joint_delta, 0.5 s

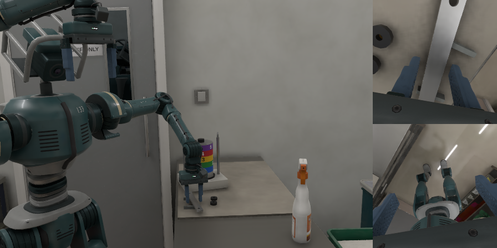R joints 156 8 -129 63 -24 106 -140, 408 -84 572, 0 0 -100, 0 -100 0, 110. L joints 59 97 -94 116 77 -58 -14, 272 457 35, 0 0 -100, -61 -79 0, 43. Torso joints 489. Base. Camera 1139 -602 601, -63 75 -18, 77 64 -3

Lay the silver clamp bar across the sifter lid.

L500500500500500500495477
